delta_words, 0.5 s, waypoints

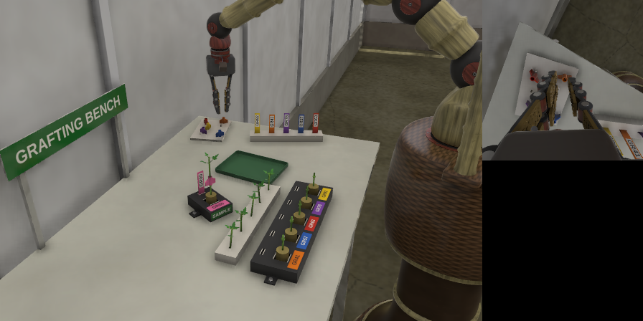R -75 598 1500, 0 100 0, 98 0 18, 18. Base. Camera 669, -1 48 88, 100 1 0

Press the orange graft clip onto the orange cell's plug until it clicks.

R right 3 down 17 away 3 cw 2 B500500500
